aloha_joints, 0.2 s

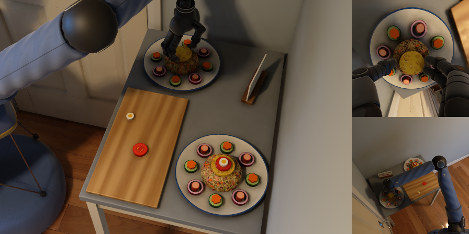R joints -32 142 32 103 -67 38 -45, 740 -392 75, 1 0 -100, -100 -8 -1, 67, tips 0 -45 173, 15 44 174, -15 44 174. Torso joints 388. Base. Camera 54 -1270 1181, 36 48 -80, 81 -58 2
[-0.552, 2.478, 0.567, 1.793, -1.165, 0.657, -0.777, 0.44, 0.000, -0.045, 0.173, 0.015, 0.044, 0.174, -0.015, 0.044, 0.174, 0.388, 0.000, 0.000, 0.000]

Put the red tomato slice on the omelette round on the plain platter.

[-0.511, 2.464, 0.552, 1.812, -1.184, 0.670, -0.794, 0.34, 0.000, -0.037, 0.165, 0.015, 0.039, 0.168, -0.015, 0.038, 0.168, 0.388, 0.000, 0.000, 0.000]
